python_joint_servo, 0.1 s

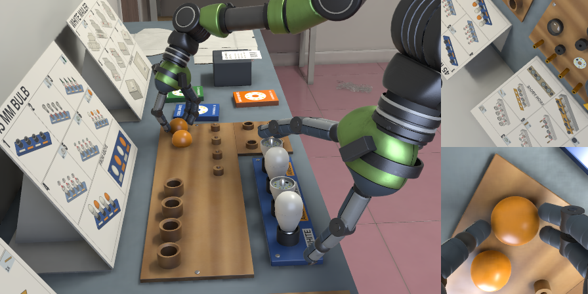R joints 25 36 45 37 -67 106, 657 -427 27, -3 -2 -100, -78 -63 4, 43, tips 0 -30 145, 12 29 147, -12 30 146. L joints 16 -5 135 0 -110 -70, 483 248 248, 62 -45 -65, -23 69 -69, 126, tips 0 75 145, 12 -74 147, -12 -74 147. Torso joints 694. Base. Camera 574 780 581, -1 -89 -46, -100 3 -2
right.servo_j([0.435, 0.625, 0.787, 0.643, -1.172, 1.843])
right.gripper.move(0.043)
right.move_thumb(0.000, -0.030, 0.145)
right.move_index(0.012, 0.029, 0.147)
right.move_middle(-0.012, 0.030, 0.146)
left.servo_j([0.275, -0.092, 2.363, -0.008, -1.924, -1.217])
left.gripper.move(0.126)
left.move_thumb(0.000, 0.075, 0.145)
left.move_index(0.012, -0.074, 0.147)
left.move_middle(-0.012, -0.074, 0.147)
torso.move(0.694)
base.move(0.000, 0.000, 0.000)

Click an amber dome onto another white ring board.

right.servo_j([0.435, 0.626, 0.785, 0.643, -1.170, 1.842])
right.gripper.move(0.034)
right.move_thumb(0.000, -0.025, 0.145)
right.move_index(0.012, 0.024, 0.147)
right.move_middle(-0.012, 0.025, 0.146)
